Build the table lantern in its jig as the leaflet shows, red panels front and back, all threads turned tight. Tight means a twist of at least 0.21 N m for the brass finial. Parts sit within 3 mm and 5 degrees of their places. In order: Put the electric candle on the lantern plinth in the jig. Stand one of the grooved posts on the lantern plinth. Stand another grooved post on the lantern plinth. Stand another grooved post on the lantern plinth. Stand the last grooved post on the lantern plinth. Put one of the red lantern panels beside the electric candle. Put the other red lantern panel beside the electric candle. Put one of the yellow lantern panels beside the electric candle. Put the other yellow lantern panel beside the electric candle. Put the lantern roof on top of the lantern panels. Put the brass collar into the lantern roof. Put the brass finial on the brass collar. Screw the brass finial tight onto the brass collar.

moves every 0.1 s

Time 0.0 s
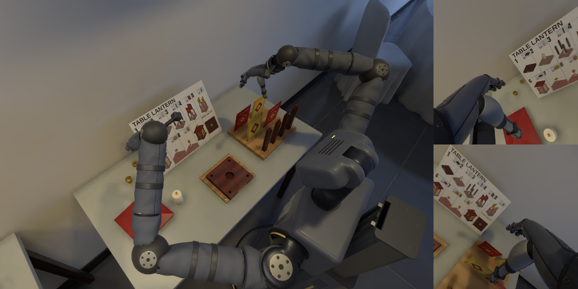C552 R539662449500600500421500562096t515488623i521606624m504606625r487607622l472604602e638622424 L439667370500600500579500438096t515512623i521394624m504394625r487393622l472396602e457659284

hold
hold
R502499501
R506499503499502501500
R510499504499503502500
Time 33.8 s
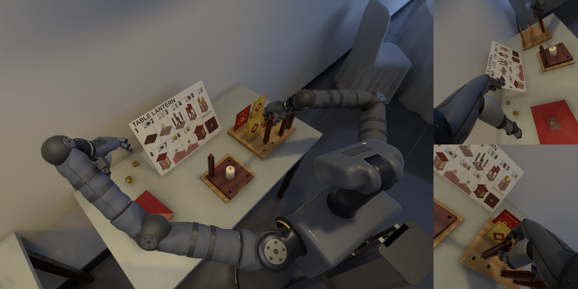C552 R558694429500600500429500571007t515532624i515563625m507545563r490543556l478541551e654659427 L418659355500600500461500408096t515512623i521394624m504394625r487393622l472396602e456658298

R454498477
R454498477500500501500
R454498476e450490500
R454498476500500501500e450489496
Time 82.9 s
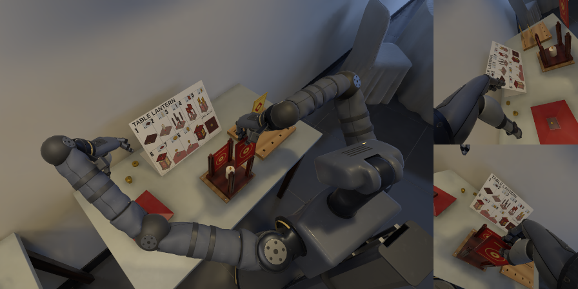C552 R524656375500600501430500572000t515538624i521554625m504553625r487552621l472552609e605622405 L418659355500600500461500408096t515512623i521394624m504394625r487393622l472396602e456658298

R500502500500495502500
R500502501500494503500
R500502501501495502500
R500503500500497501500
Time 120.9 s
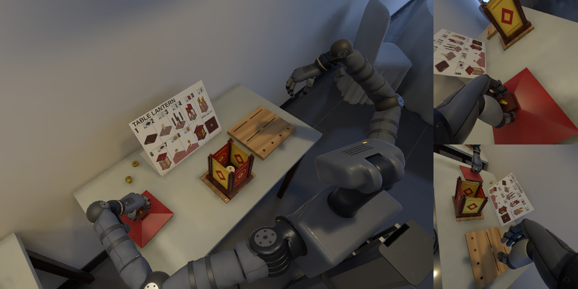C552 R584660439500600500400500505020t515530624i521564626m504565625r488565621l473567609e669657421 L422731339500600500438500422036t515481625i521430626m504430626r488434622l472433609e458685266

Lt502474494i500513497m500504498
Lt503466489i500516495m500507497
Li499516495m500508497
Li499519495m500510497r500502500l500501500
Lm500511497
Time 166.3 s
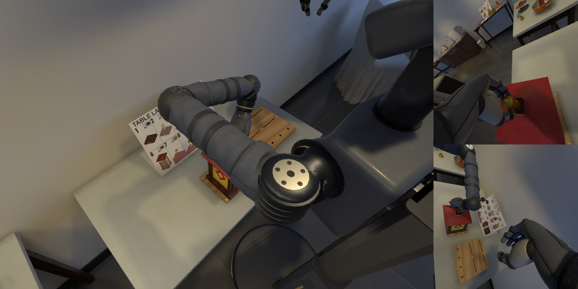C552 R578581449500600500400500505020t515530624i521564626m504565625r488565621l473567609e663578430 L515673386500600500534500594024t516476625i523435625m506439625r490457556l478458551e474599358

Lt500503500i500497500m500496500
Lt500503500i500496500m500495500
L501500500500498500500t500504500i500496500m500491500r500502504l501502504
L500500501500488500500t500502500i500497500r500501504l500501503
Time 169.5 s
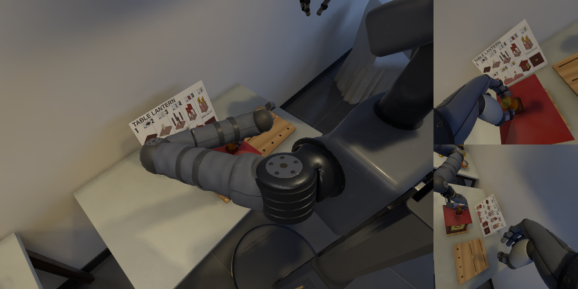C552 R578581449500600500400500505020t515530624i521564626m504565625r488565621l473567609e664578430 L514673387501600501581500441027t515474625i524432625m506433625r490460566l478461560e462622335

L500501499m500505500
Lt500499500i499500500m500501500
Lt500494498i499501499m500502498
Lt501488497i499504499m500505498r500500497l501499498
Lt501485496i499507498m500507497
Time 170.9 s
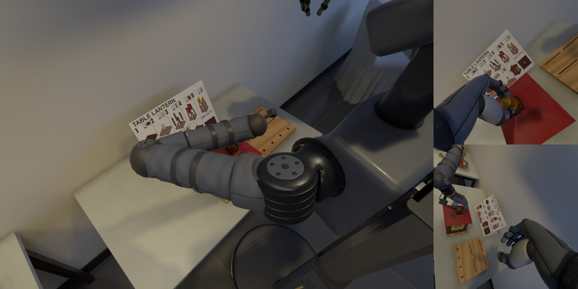C552 R578581449500600500400500505020t515530624i521564626m504565625r488565621l473567609e664578430 L514673387500600500553500415023t516472624i523434625m506435625r490459558l478459553e456615328

L500500499500553500500r500499498l500499498
L500500499500552499500e486472461
L500500500500548499500
L500500500500544499500t499487496r499499499
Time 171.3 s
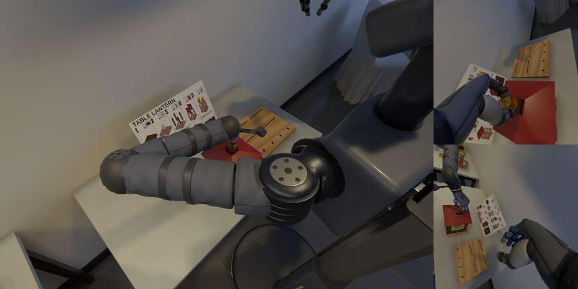C552 R578581448500600500400500505020t515530624i521564626m504565625r488565621l473567609e664578430 L514673387499600499489499401023t516472624i523433625m506434625r490458556l478458551e450603313

L500500500500538499500e498467502
L500500501501531499500
L500500501501527499500
L499500500500525500500
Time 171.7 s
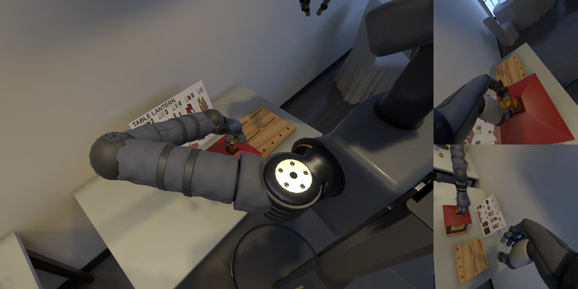C552 R578581449500600500400500505020t515530624i521564626m504565625r488565621l473567609e664578430 L514673387500600500436500423023t515472624i523434625m506434625r490457556l478458551e450591315

L499500501500526500500e502499509
L500500500500529500500
L500500499500530499500
L500500500500532499500
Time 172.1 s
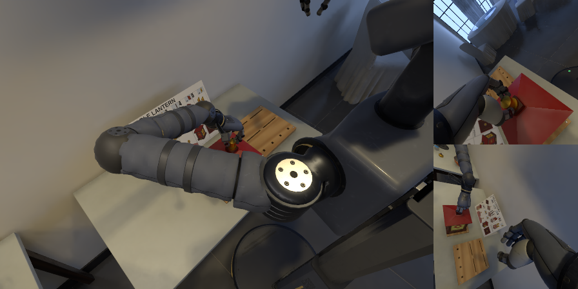C552 R578581449500600500400500505020t515530624i521564626m504565625r488565621l473567609e664578430 L514673387499600500413499451023t515472624i523434625m506434625r490457556l478458551e451594319

L501500500500541500500
L501500500500550500500e511514533
L501500501500553500500
L501500501500554500500e520505544
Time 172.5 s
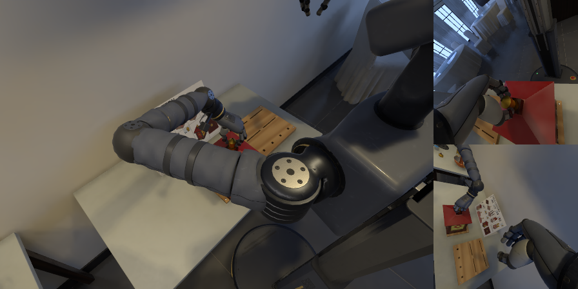C552 R578581448500600500400500505020t515530624i521564626m504565625r488565621l473567609e664578430 L514673387500600500401500513023t515472624i523434625m506434625r490457556l478458551e455600331

L501500500500554500500
L501500499500554501500e525498542
L500500499500554501500
L500500500500553501500e524494532
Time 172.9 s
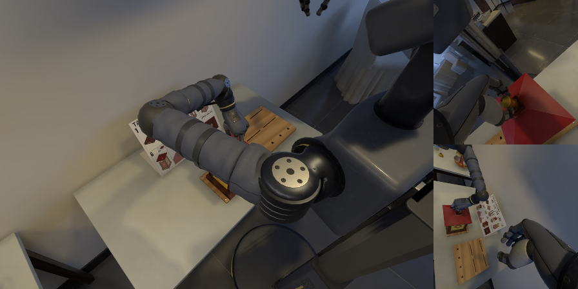C552 R578581449500600500400500505020t515530624i521564626m504565625r488565621l473567609e664578430 L515673387501600500450500586023t515472624i523434625m506434625r490457556l478458551e466600349

L500500500500553501500
L500500499500551501500e520491522
L500500499500542501500
L499500500501530501500t500491498i500505499m500505499
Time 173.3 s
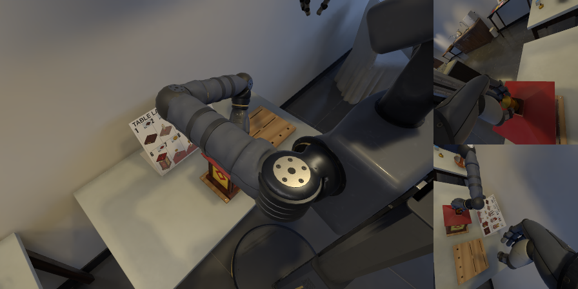C552 R578581449500600500400500505020t515530624i521564626m504565625r488565621l473567609e664577430 L515673387501600499519500598023t516472624i523434625m506434625r490457556l478458551e474597358

L499500499501516501500t500497500i500501500m500501500
Lt500501500i500499500m500499500
L499501500t500502500i499498500m500498500
Lt499503500i500497500m500496500
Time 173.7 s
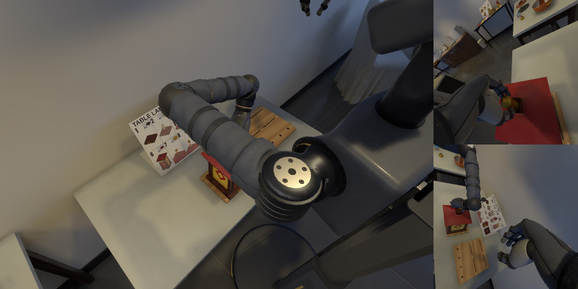C552 R578581449500600500400500505020t515530624i521564626m504565625r488565621l473567609e664577430 L515674387500600500533500594027t516474624i524432625m506433625r490457556l478458551e475597359

Lt500503500i500496500m500496500
L500500500500497500500i500498500
L500500500500487500500t500502500i500499500m500498500r500501502l500501502
L500500500500476500500i500499500m500498500r500501503l500501503e493503493
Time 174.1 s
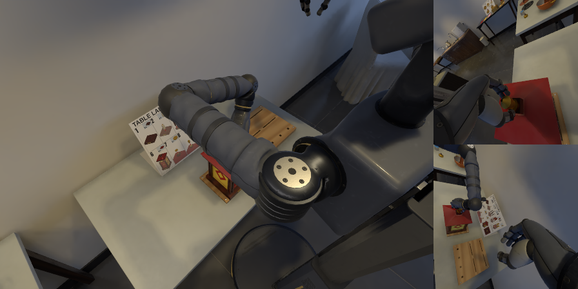C552 R578581449500600500400500505020t515530624i521564626m504565625r488565621l473567609e664577430 L515674387500600500525500597033t516477624i523429625m506429625r490458556l478459551e474598359

L500500499500462500500t499502500r500502507l501503504
L499500499500451500500i500499500r500500505l501501505e482505481
L499500500500447499500r500500503
L499499500500447499500r500500502l500500503e475504468
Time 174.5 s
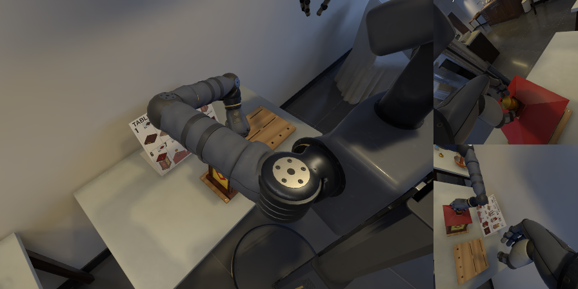C552 R578581449500600500400500505020t515530624i521564626m504565625r488565621l473567609e664578430 L515674387499600500469500595036t515479624i523428625m506427625r490459562l478461556e467600351

L499499499500447500500r500500502
L500499499500447500500r500500502e475499460
L500499499501446500500r500500502l501500501
L500499499501446500500e479494456
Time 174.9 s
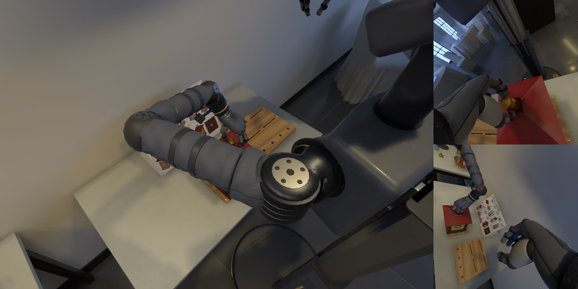C552 R578581449500600500400500505020t515530624i521564626m504565625r488565621l473567609e664578430 L514674387499600499406499534036t515479624i523428625m506427625r490459565l478461559e457600335

L500499499501447499500r500501501
L500499499501449499500
Re500499500 L500499500501458500500e492481475
L501499500501468500500
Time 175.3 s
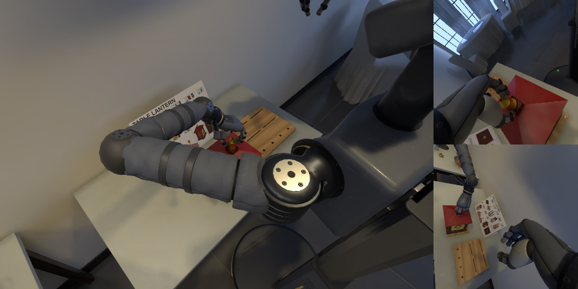C552 R578581448500600500400500505020t515530624i521564626m504565625r488565621l473567609e663578430 L514673387500600499407499462036t515479624i523428625m506427625r490460566l479461559e451595320

L501500500501472500500e499477493
L501500500500472500500e500481496
L501499499500474500500e499496493
L501500498500475499500
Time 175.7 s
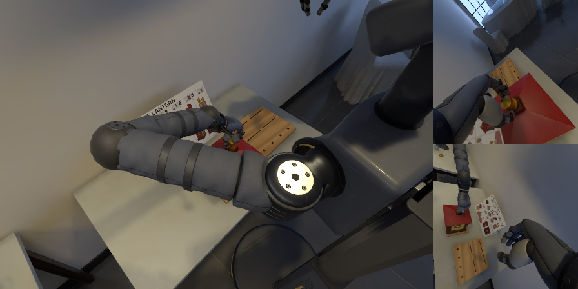C552 R578581449500600500400500505020t515530624i521564626m504565625r488565621l473567609e664578430 L514673387499600500427499432036t515479624i523428625m506427625r490460566l479461559e451589317

L500500499500474500500
L499500500500472500500
L499500500500466500500
L500500501500460501500
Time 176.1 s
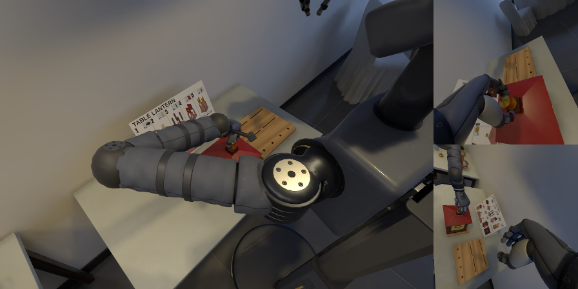C552 R578581448500600500400500505020t515530624i521564626m504565625r488565621l473567609e664578430 L514674386500600499467499406036t515479624i523428625m506427625r490460566l479461559e450599312

L500499502501455501500
L501499501501450500500e511527531
L501500501500447500500
L500500501500446501500m500501500
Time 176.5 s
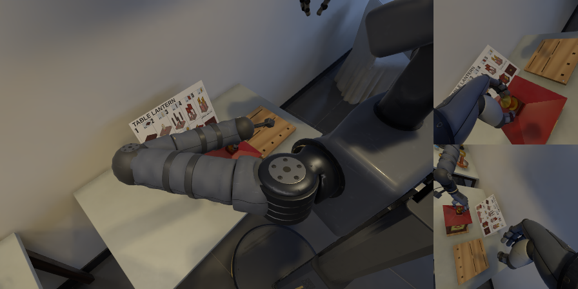C552 R578581448500600500400500505020t515530624i521564626m504565625r488565621l473567609e664578430 L514673387501600500538500408036t515479624i523428625m506427625r490460566l479461559e454611323

L501500500500453501500t500495500i500504500m500505500e524525544
L501500500499465501500
L500500499499478501500i500504500m500505500
Lt500496500i500504500m500505500
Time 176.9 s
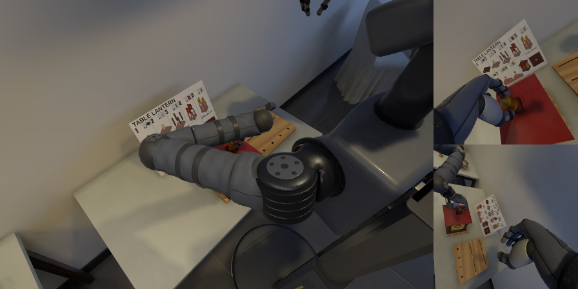C552 R578581449500600500400500505020t515530624i521564626m504565625r488565621l473567609e664578430 L514673387501600501581500441028t515475624i523432625m506432625r490460566l479461559e462620337

L500500499i500504500m500505500
Lt500501500i500502500m500500499
Lt500495499m500502499
Lt501489497i499503499m500505498r500500497l500500498
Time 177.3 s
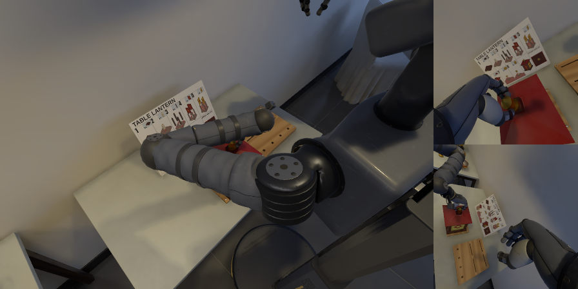C552 R578581448500600500400500505020t515530624i521564626m504565625r488565621l473567609e664578430 L514673387500600501582500442026t515475624i524434625m507434625r490460566l479461559e462620337

Lt501485496i499506498m499507498
Lr500500497l501500497
Li499507499m500508498r500500497
Ll501499498
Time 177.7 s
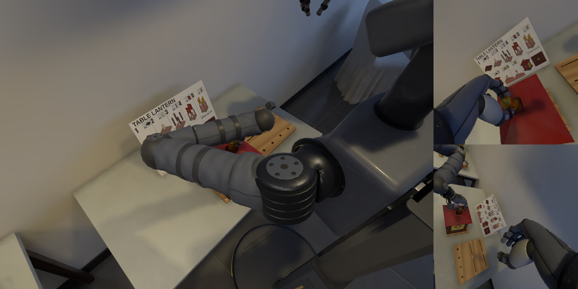C552 R578581449500600500400500505020t515530624i521564626m504565625r488565621l473567609e664578430 L514673387500600500582500442023t515472624i523434625m506435625r490460562l479461556e462620337

Li499507498r500500497l500500498
L500500500499507500500
L500501500499518500500r500499497l500500498
L500501499500531500500e482480476
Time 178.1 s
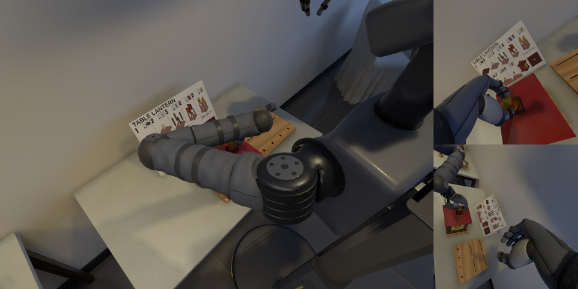C552 R578581449500600500400500505020t515530624i521564626m504565625r488565621l473567609e664578430 L514673387500600500577500436023t515473624i523434625m507435625r490460560l479461554e461618335

L500500499500544500500
L499501499500551500500r500499498l500499498
L499501499500554499500e482472454
L500501499500552499500
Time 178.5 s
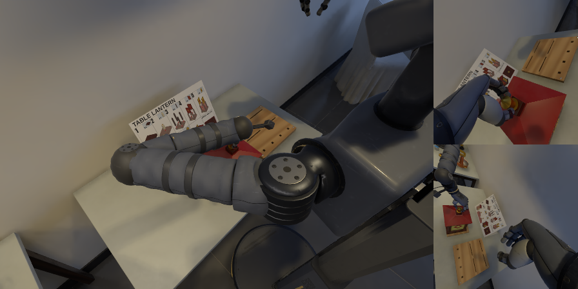C552 R578581448500600500400500505020t515530624i521564626m504565625r488565621l473567609e664578430 L514673387499600499521500402023t516473624i523434625m507435625r490459557l478460552e452606318

L500501499500547499500r500498499l500499499
L500501500500542499500e496471491
Re499501501 L500501500500534499500e500467504
L499501500500526499500
